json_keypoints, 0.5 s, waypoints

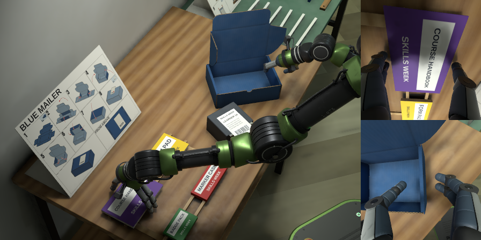R 572 93 98, 52 -4 -86, -27 -95 -12, 59, tips 0 -39 145, 12 37 146, -12 37 146. L 384 781 29, 0 0 -100, 86 51 0, 126, tips 0 75 146, 12 -74 147, -12 -74 147. Base. Camera -458 1082 1444, 56 -32 -76, -50 -87 0
{"right": {"points": [510.4, 97.6, 200.3, 583.0, 130.1, 102.3, 561.5, 55.1, 93.0], "thumb": [0.0, -38.6, 145.1], "index": [11.5, 36.9, 146.2], "middle": [-11.5, 37.3, 146.5]}, "left": {"points": [383.4, 780.3, 148.8, 446.5, 817.8, 29.0, 320.8, 743.3, 28.6], "thumb": [0.0, 74.8, 146.0], "index": [11.5, -74.4, 146.9], "middle": [-11.5, -74.5, 147.0]}, "base": [0.0, 0.0, 0.000]}

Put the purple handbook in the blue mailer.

{"right": {"points": [510.9, 97.8, 208.7, 583.6, 130.5, 110.5, 561.8, 54.6, 101.3], "thumb": [0.0, -39.0, 145.1], "index": [11.5, 37.4, 146.0], "middle": [-11.5, 37.8, 146.5]}, "left": {"points": [383.4, 780.2, 148.7, 445.2, 817.1, 29.0, 322.1, 744.1, 28.5], "thumb": [0.0, 69.8, 146.0], "index": [11.5, -69.4, 146.9], "middle": [-11.5, -69.5, 147.0]}, "base": [-0.1, 0.0, 0.000]}
